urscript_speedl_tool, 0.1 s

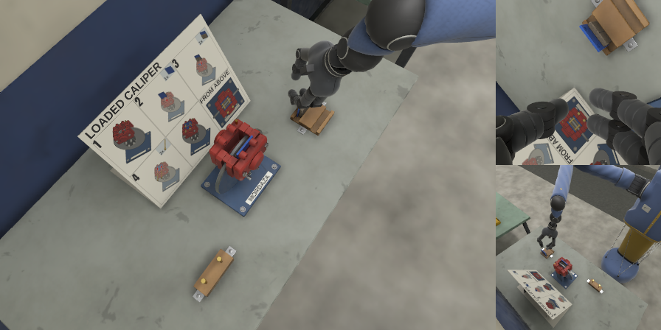R 112 708 503, -28 89 37, 13 41 -90, 20, tips 0 -22 177, 15 20 178, -15 20 178. Base. Camera 926, -1 92 38, 100 1 0

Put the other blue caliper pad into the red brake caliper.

speedl(in_tool([0.069, -0.015, 0.069, -0.61, 0.19, -1.04]), a=5)
rq_move(221)
set_thumb([0.000, 0.000, 0.000])
set_index([0.000, 0.000, 0.000])
set_middle([0.000, 0.000, 0.000])
set_base([0.000, 0.000, 0.00])
